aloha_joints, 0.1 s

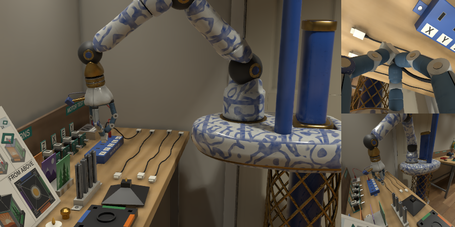R joints -38 40 -21 93 12 58 103, 501 169 136, -10 -10 -99, 1 -99 10, 8, tips 0 -21 147, 7 0 144, -8 1 144. Torso joints 583. Base. Camera 66 1374 510, 17 -95 -25, -98 -18 0
[-0.657, 0.692, -0.371, 1.615, 0.203, 1.012, 1.792, 0.06, 0.000, -0.021, 0.147, 0.007, 0.000, 0.144, -0.008, 0.001, 0.144, 0.583, 0.000, 0.000, 0.000]

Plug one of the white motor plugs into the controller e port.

[-0.744, 0.773, -0.449, 1.459, 0.056, 1.223, 1.890, 0.00, 0.000, -0.021, 0.147, -0.005, -0.002, 0.137, 0.004, 0.000, 0.138, 0.583, 0.000, 0.000, 0.000]
